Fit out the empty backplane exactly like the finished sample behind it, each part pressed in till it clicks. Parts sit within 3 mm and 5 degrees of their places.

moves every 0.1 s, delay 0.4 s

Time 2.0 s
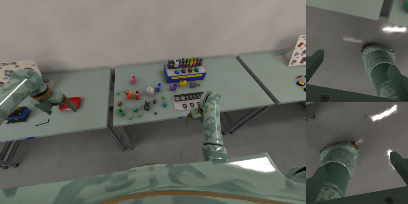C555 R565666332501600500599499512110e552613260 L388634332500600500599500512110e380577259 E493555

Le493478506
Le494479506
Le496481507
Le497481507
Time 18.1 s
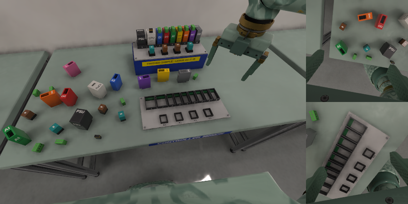C555 R562572334500600500579500438110e617524289 L390540314500600500599500512110e370508246 E493555

B516483500
B514485500
B512488500
B509490500
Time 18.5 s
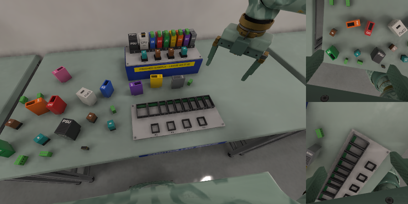C555 R562572334500600500579500438110e618524289 L390540314500600500599500512110e370508247 E493555

B507492500
B505495500
B503497500
hold
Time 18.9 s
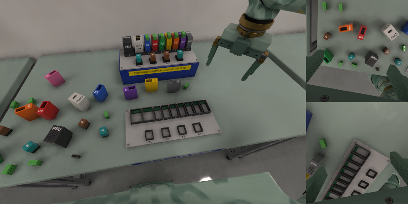C555 R562572334500600500579500438110e618524290 L390540314500600500599500512110e371508247 E493555

hold
hold
hold
hold
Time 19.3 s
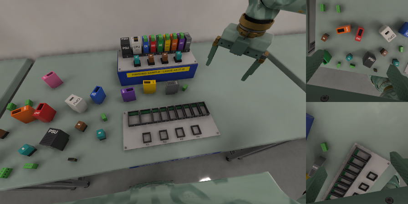C555 R562572334500600500579500438110e619524290 L390540314500600500599500512110e371508248 E493555

R505496500 L501503499500495500500
R512492501 L501509499500489500486
R524488502 L502521500500480500500
R535485504 L503532500500472500478
R544484505 L504540499500466500500
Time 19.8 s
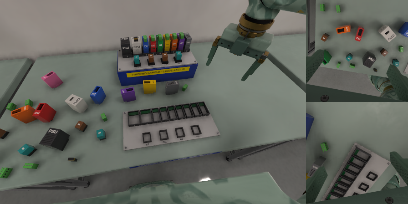C555 R562572334500600500579500438110e619524290 L390540314500600500599500512110e371508248 E493555

R547485505 L503544499501464500495
R549485505 L503545499501463501500
R549485506 L504546499500463500500
R547486506 L504547500500463500500
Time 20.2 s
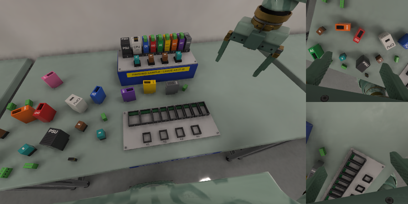C555 R572568336500600500579500438110e623523286 L391548314500600499592500539083e370511247 E493555

R542488505 L504546500501463500500e496517501
R531492503 L503544499501465500500e497516502
R520495502 L503541499501467500500e498513503
R509498501 L502531500501476500500
